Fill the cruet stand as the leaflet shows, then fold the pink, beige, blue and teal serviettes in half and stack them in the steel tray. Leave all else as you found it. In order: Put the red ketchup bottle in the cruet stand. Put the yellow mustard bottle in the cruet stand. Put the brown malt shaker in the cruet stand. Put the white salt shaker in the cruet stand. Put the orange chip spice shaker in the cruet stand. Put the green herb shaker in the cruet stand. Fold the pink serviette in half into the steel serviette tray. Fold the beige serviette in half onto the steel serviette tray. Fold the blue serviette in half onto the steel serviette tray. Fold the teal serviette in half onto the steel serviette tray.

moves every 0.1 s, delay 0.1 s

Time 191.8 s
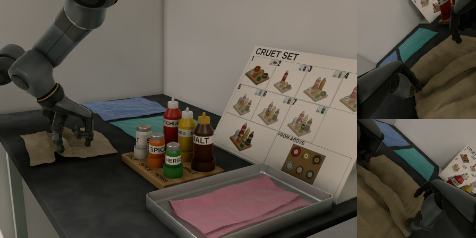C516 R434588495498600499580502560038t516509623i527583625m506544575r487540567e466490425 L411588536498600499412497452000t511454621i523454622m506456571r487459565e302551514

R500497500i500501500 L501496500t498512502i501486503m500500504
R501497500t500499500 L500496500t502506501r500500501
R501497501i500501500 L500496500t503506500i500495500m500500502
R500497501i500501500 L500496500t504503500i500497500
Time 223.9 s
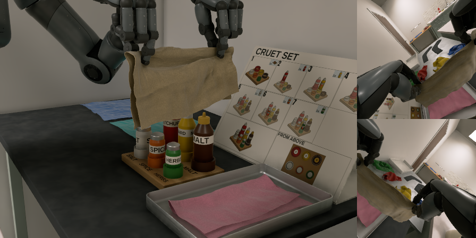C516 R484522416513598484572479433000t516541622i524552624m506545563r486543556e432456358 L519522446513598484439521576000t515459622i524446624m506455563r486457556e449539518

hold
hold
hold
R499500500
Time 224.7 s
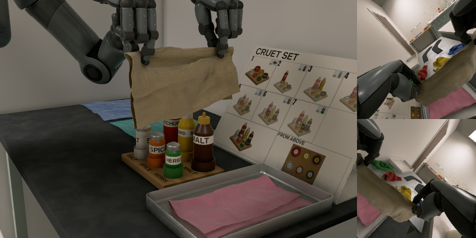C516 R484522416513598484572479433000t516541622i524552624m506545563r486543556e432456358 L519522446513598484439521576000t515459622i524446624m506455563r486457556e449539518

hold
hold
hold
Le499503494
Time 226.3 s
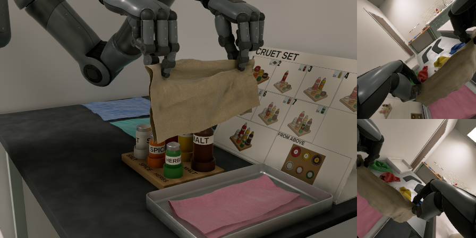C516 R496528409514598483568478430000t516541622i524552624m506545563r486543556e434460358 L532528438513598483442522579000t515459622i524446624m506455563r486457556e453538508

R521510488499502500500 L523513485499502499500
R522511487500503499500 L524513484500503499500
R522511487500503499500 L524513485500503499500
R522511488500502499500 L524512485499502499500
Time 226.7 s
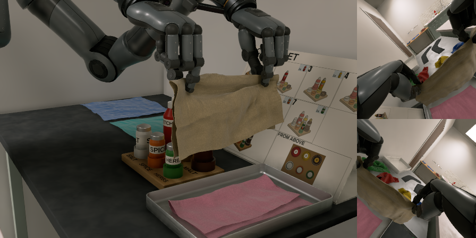C516 R504532404513597482566478428000t516541622i524552624m506545563r486543556e435463360 L541533432513598482445522581000t515459622i524446624m506455563r486457556e458534504

R522511488499502499500 L524513485499502499500
R522511488499503499500 L524513484500502499500
R521511488 L524513484500503499500
R520512488500502499500 L523514486499503499500
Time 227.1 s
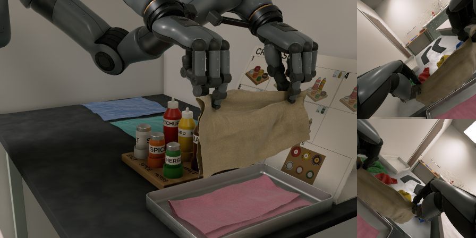C516 R514537399513597480563477426000t516541622i524552624m506545563r486543556e438467362 L552539425512597481448523583000t515459622i524446624m506455563r486457556e463528498

R519514489500502499500 L521516487499502499500
R517516491500502499500 L519519488
R515518492 L517522489500501499500
R513521493 L514524491
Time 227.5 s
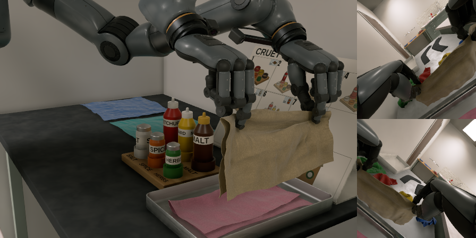C516 R522544395513597480561476424000t516541622i524552624m506545563r486543556e440472365 L561547419512597480451524584000t515459622i524446624m506455563r486457556e467521491

R511523494 L512526492
R509524494499500500500 L511527492
R508523495 L510527493
R506522496 L508525494
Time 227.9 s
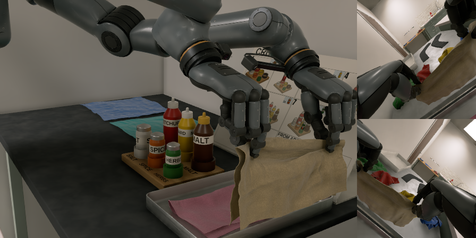C516 R526555393513597479561476424000t516541622i524552624m506545563r486543556e442478368 L566559416513597480451524584000t515459622i524446624m506455563r486457556e469515484

R504519497 L505522497
R502517499 L502519498
R501514499 L501514499500500499500
R500510500 L501507498500501498500e506480494
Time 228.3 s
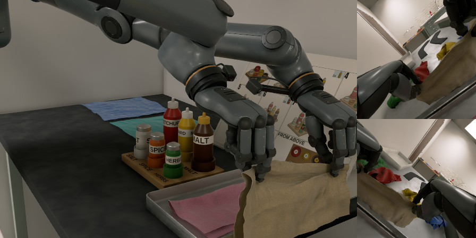C516 R528562392513597479561476424000t516541622i524552624m506545563r486543556e443483370 L567567414513597479451525583000t515459622i524447624m506455563r486457556e471507477

R499508500 L500507500500500499500e507488503
R499506501 L500509506e505495506
R500504501 L498509504e501500502
R500502500 L498504502500500501500
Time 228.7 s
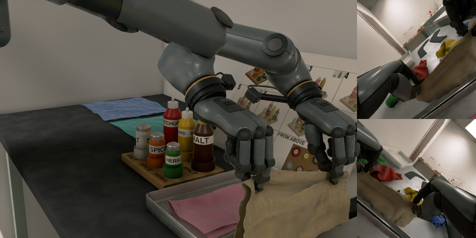C516 R528565392513597479561476425000t516541622i524552624m506545563r486543556e443484371 L567571415514597479451525583000t515459622i524447624m506455563r486457556e472503478

hold
hold
hold
L500500500
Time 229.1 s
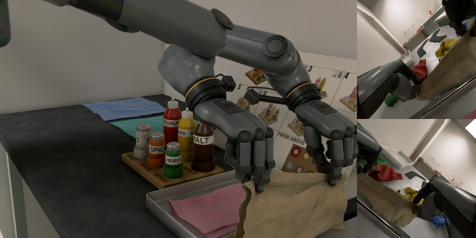C516 R528566392513597479561476425000t516541622i524552624m506545563r486543556e443484371 L567571415513597479450524583000t515459622i524447624m506455563r486457556e472504478

hold
R499499500
hold
hold
hold
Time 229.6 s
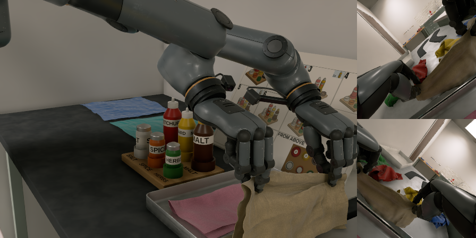C516 R528565392513597479561476424000t516541622i524552624m506545563r486543556e443484371 L567571415513597479450525583000t515459622i524447624m506455563r486457556e472504478

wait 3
R498500502501500500500 L500500502
R497501505 L500500503501500501500e501503505
R495501507501500501500 L499500506e504511519
R494501509501500501500 L496501509502500501500e503516533
R493502512502500501500 L493501511502500501500e502515536
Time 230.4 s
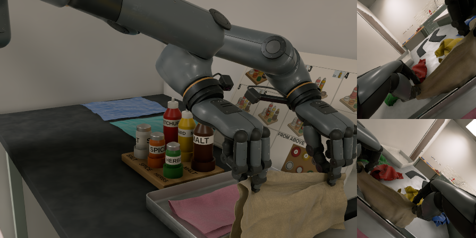C516 R526566394512597481561477424000t516541622i524552624m506545563r486543556e443484371 L566571416512597481450523584000t515459622i524446624m506455563r486457556e473507485

R491503514502500502500 L491502513502500501500e502512533
R490503514503500502500 L491503513502500501500e501510528
R490504514503500502500 L491503512502500502500
R491505513503500502500 L492503512503500502500
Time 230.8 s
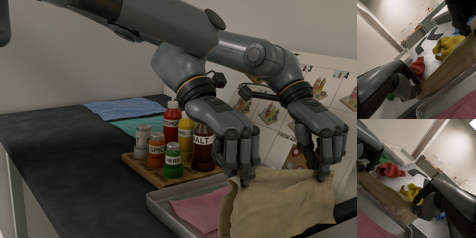C516 R522567400510598484561482423000t516541622i524552624m506545563r486543556e443485372 L563573422511598485450519584000t515459622i524447624m506455563r486457556e473512497

R491506513504500502500 L493505511504500502500
R491508513504500502500 L493506510504500503500
R492509512504500503500 L494507510504500503500
R492510512504500503500i499486493 L494507509503501502500
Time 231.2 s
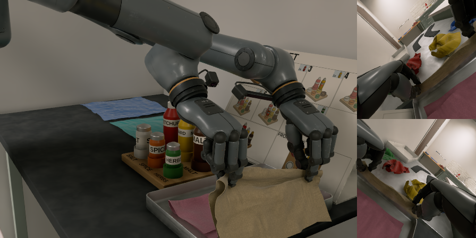C516 R518570406507599490562488422000t516541622i524552624m506545563r486543556e443487373 L560575427507599490449512585000t515459622i524447624m506455563r486457556e473513502

R492510512503500502500 L494507509503501502500
R492510513503500502500 L494507510503500502500
R492510512503500502500 L494507510503500502500
R492511511503500502500 L494508509503500502500
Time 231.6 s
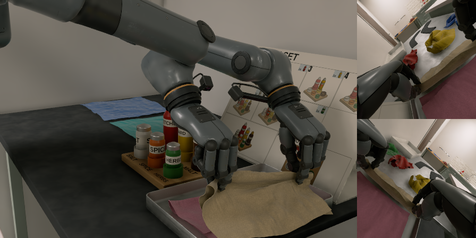C516 R515575412503600494562494422000t516541622i524552624m506545563r486543556e443490374 L557578431504600495449507586000t515459622i524447624m506455563r486457556e472514505

R493511512504499502500 L494508509503500503500
R493511512504500502500 L494507509504500503500
R492511511504500502500 L495507509504500502500
R492511511504500503500 L494507509504500502500
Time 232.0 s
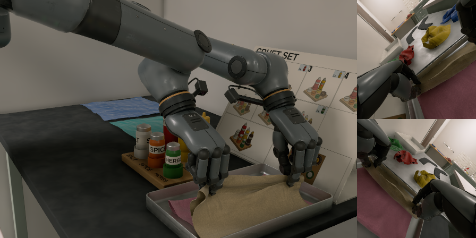C516 R511580418500600501562501422000t515541622i524552624m506545563r486543556e443493375 L554582436500600501449499586000t515459622i524447624m506455563r486457556e472514507

R493511511504500503500 L494507509504500503500
R493510510505500503500 L495507508505500503500
R494509509505500503500 L496506507505500503500
R495507506504500503500 L496504505505500503500
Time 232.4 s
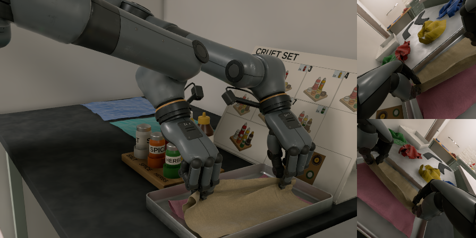C516 R509584422496600507562508422000t515541622i524552624m506545563r486543556e443496376 L552585439496600507449492586000t515459622i524446624m506455563r486457556e472514507

R496505505504500502500 L497503504504500503500
R497503504503500501500 L498502503
R498502502 L499501502501500501500
hold
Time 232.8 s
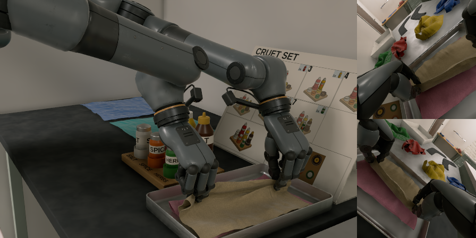C516 R507586424493599511562513422000t515541622i524552624m506545563r486543556e442497376 L550586441493599511450487585000t515459622i524446624m506455563r486457556e472514506

hold
L500500500
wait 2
R499500501501500501500 L499500502501500500500
R498500503502500502500t503514495 L498500503502500501500t504488496i499513495
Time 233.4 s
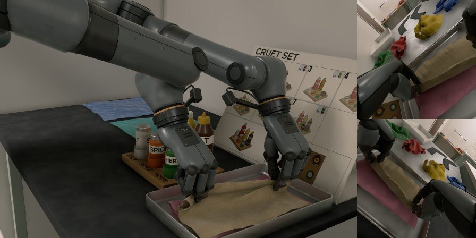C516 R507586425492599512562515423000t515541622i524552624m506545563r486543556e442497376 L550586442492599513450485585000t515459622i524446624m506455563r486457556e472514506

R498500503502500502500t503510497i499490496m500499503r500499502 L497499504502500501500t503491497i499510496
R497499504502500501500t502500500i500500499m500498507r500497506 L497499505502500501500t503492497i499509496
R497499504502500501500t501494501i500506501m500500507r500499507 L496500506502500502500t503495499i500505498m500501503r500501502
R497499504502499501500t502493501i501506501m500500506r500499508 L496499506502500502500t502502500i500499500m500502507r500501505
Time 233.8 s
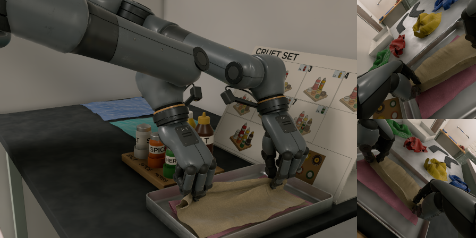C516 R506586426490598515561518423000t516539623i524554624m506543569r487541561e442498375 L549586444490598515450482585000t515459622i524446624m506455564r486458557e472514508

R497499504502499501500t501490501i501509501m500500506 L497499505502500501500t502509501i501492501m500500508r500502509
R497499504502500501500t500495501i500504501m500500504 L497499505502500501500t502507501i500495501m500499507r500501508
R497499504502500501500t500494500i501506500 L496499505502500501500t501511501i501491501m500500506
R497499505502500501500t500497500i500502500 L496499505502500501500t500504500i500497500r500500502
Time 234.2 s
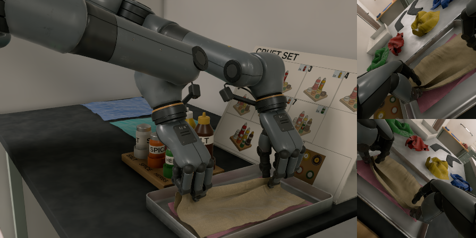C516 R504586428489598518561521424006t517531624i525562625m506544575r487541566e442498375 L547586446489598518450479584003t517467623i525440625m506456573r487460566e472513510

R498499505502500502500t500494500i501506500 L496500505502500502500t500507500i501493500m500500502
R498500504502500502500t500498500i500502500 L497499506502500502500t500501500i500498500
R497500503502500501500t500495500i500505500 L497499505502500501500t500506500i500494500
R497499504502500501500t500498500i500502500 L496499505502500501500t500503500i500498500
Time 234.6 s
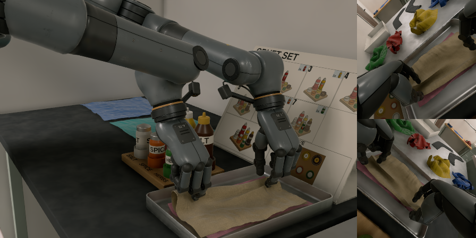C516 R503586430487597521561524425012t517526624i525566625m506544575r487541566e442498375 L546585449487597521451475583011t517473623i525434625m506456575r487460566e472513511

R497498504502500501500t500496500i500504500e498504498 L496499505502500501500t500505500i500496500e501496505
R497498504502500501500i500502500 L497498506502500501500t500502500
R498499504502500501500t500497500i500503500 L497498505502500501500t500503500i500496500
R498499504502500501500 L496499504501500502500i500498500
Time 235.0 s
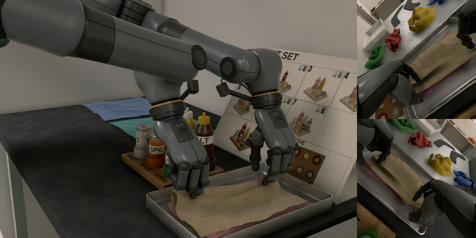C516 R502585432485596523561528425018t517523623i526570625m506544575r487541566e441500374 L544585451485596524451472583017t517477623i526430625m506456575r487460566e472512513

R497499504502500501500t500497500i500502500 L496499505501500502500t500503500i500497500
R497498503502500501500i500502500 L496499506502500501500t500503500
R498498503502500501500t500498500i500502500 L497499505502500501500i500498500
R498499503502500501500t500498500i500502500 L497499504502500501500t500502500i500498500
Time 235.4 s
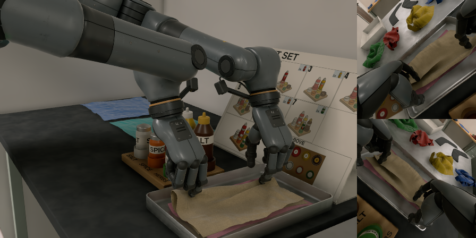C516 R501584434483595527560531426022t517520623i526573625m506544575r487541566e441500374 L543584454483595526452469582022t517480623i526427625m506456575r487460566e472511515

R498500502501500501500 L498499503i500499500
R499499501
L499500501
hold
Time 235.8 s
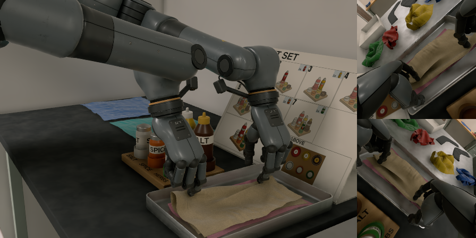C516 R501584434483595527560532427024t517519623i526574625m506544575r487541566e441500374 L542584454483595527452468582023t516481623i526426625m506456575r487460566e472511516

hold
L500499500
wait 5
R497500500 L500497500t500501500i500499500
R495500499 L500495500t500502500i500498500
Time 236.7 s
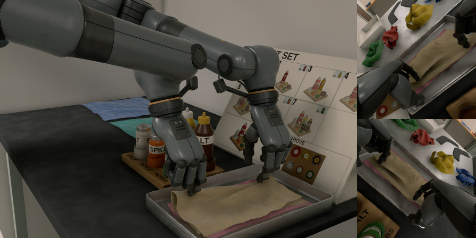C516 R500584434483595527560532427024t517519623i526574625m506544575r487541566e441500373 L542584454483595527452468582023t516481623i526426625m506456575r487460566e472511516

R493500498 L500493499
R492500498 L500493499t500503500i500498500
R492500499 L501492499i500498500
R492500501 L501492499t500503500i500498500
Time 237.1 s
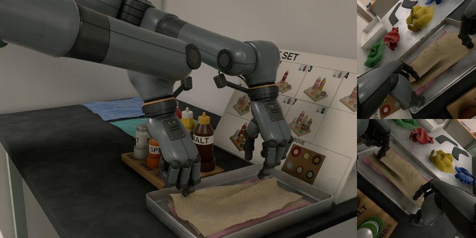C516 R497584433483595527560532427024t517519623i526574625m506544575r487541566e440500371 L542581454483595527452468582027t516484623i526424625m506456575r487460566e472510517

R493501502 L501491498t500503500i500497500
R493501503 L501491498
R494500503 L501492498t500502500i500498500
R496500502 L500495499
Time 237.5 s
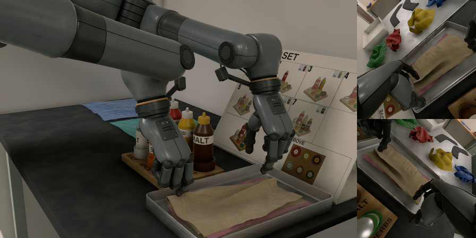C516 R494584435483595527560532426024t517519623i526574625m506544575r487541566e440500370 L543577453483595527452468582032t516487623i526421625m506456575r487460566e473509517

R498500501 L500497499
L500499500
hold
hold
hold
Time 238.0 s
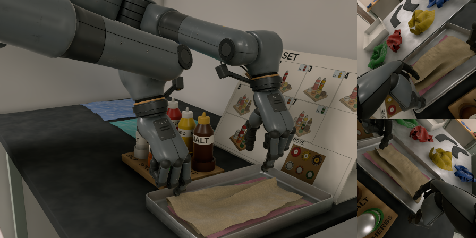C516 R494584435483595527560532426024t517519623i526574625m506544575r487541566e440500370 L543577453483595527452468582032t516487623i527420625m506456575r487460566e473508517

R499494500t500499500i500501500 L499496499499499500500t500501500i500499500
R499487499498500499500t500497500i500502500 L498491499498499499500t500502500i500498500
R498480497497499497500t500496500i500503500 L498485498497499498500t500503500i500497500
R496475496496498496500t500497500 L497480497496499497500
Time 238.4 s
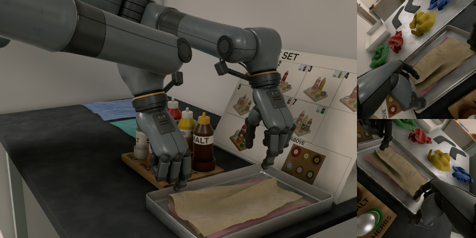C516 R493580434485596525561529426027t517517623i526576625m506544575r487541566e440496369 L542573453484596525451471582035t516489623i527419625m506456575r487460566e473508519

R496468494495498496500t500495500i500505500 L495475496495499496500t501504500i501496500
R495464493494498496500t500498500i500502500 L493472495494498495500t501502500i500498500
R493465489493497495500t500494500i500506500 L489472494493498495500t500504500i500496500e494492523
R491467484493497495500t500498500i500502500 L484474493492497495500t500502500i500498500
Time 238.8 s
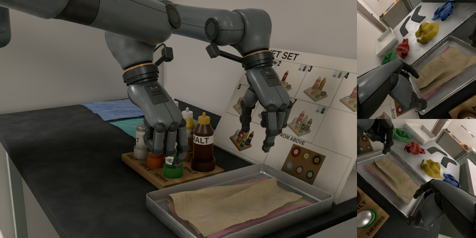C516 R491565430491598516565518426033t516513624i527580625m506544575r487541566e440486365 L539562450490598516447482583040t517492623i527415625m506456575r487460566e471505528

R489470479493497496500t500493500i500507500 L479476491493496495500t500505500i500496500
R488473476493496496500t500498500i500502500 L475477490493496496500t500503500i500498500
R487475474493496495500t500493500i500506500 L473477490493496495500t500504500i500496500
R487476473493496495500t500498500i500502500 L472478490493496495500
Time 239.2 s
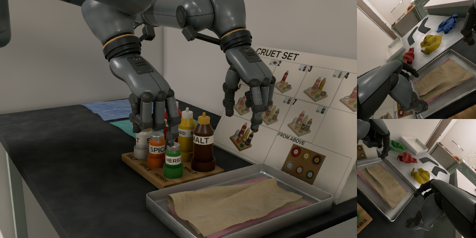C516 R486552418499600504571504429043t516506624i527586625m506544575r487541566e436476357 L528550445499600504440496580047t517497623i527411625m506456575r487460566e466504538

R488478475493496496500t501494500i501506500 L473480490493496496500t500503500i500497500
R489480477494496496500t500497500i500503500e485486484 L476482491494496496500t500503500i500497500
R491483481495497497500t500495500i500505500e485490484 L481485493495497497500
R493487485496498498500t500497500e489491490 L485489495496498498500t500502500
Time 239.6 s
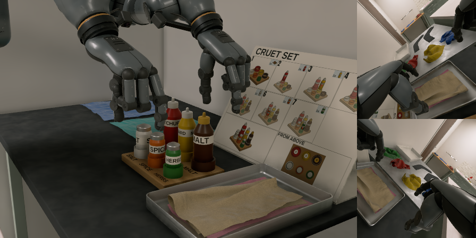C516 R482544409505600497574495433049t517502624i528590625m506544575r487541566e429470349 L519544442504600496436506577051t517499623i528408625m506456575r487460566e462505544

R495492490497499499500 L490493496498499498500
R497495494498500499500t500499500 L494496498499499499500
L497498499
L499499500
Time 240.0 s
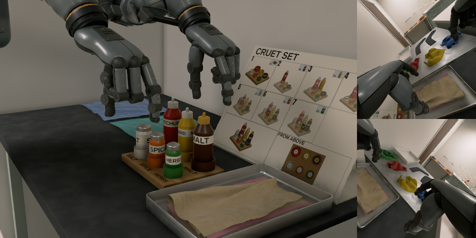C516 R481542406506600494574491434052t517500624i528592625m506544575r487541566e426468347 L516542441506600494435509576052t516500623i528407625m506456575r487460566e461505545

R500500500
hold
hold
Le497513496
Le492529492
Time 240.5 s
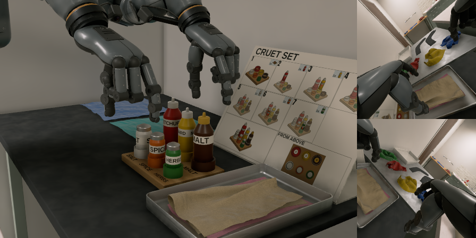C516 R481542406506600494574491434052t517500624i528592625m506544575r487541566e426467347 L516541441506600494435509576052t516500623i528407625m506456575r487460566e460507544

L500501500e489538487
Le488540483
Le487539479
Le485537476
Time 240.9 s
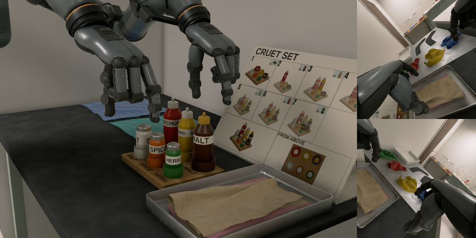C516 R481542406506600494574491434052t517500624i528592625m506544575r487541566e426468347 L516541441506600493436509576052t516500623i528407625m506456575r487460566e455524537

L500500501e484535472
Le484533469
L500500500501499500500e484530467
Le483526464
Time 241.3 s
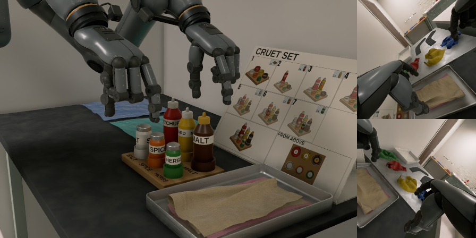C516 R481542406506600494574491434052t517500624i528592625m506544575r487541566e426468347 L516541441506600494435509576052t516500623i528407625m506456575r487460566e448538524

Le483523462
L500501500e485517468
Le492508483
hold
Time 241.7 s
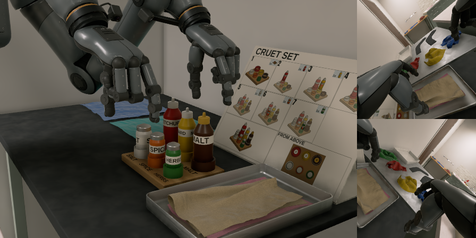C516 R481542406506600494574491434052t517500624i528592625m506544575r487541566e426467347 L516542441506600494435509576052t516500623i528407625m506456575r487460566e443545511

hold
hold
hold
B500500502
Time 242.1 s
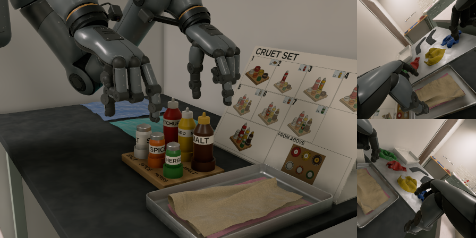C516 R481542406506600494574491434052t517500624i528592625m506544575r487541566e426467347 L516542441506600494435509576052t516500623i528407625m506456575r487460566e443545511

B500500508
B500500517
B499500527
R500500502 L500500502 B499500534
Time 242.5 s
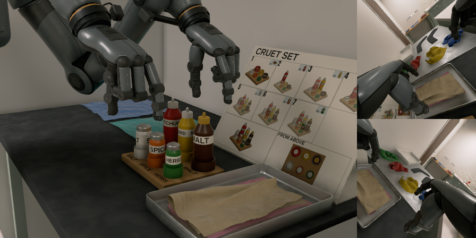C516 R483542411506600494577491437052t517500624i528592625m506544575r487541566e431467350 L517542447506600494432508573052t516500623i528407625m506456575r487460566e440545514

B500500541
R500499501500499500500 L499499502 B501500547
B501500554
B500500560
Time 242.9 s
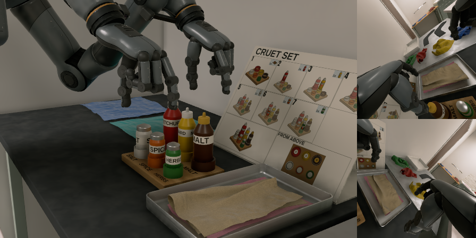C516 R489542430507600496587492451052t517500624i528592625m506544575r487541566e445467359 L516541471507600495421508561052t516500623i528407625m506456575r487460566e431545524

R500500501 B500500566
R499500502 B501500570
L499500501 B501500574
R500500500 L500500500500499500500 B501500578
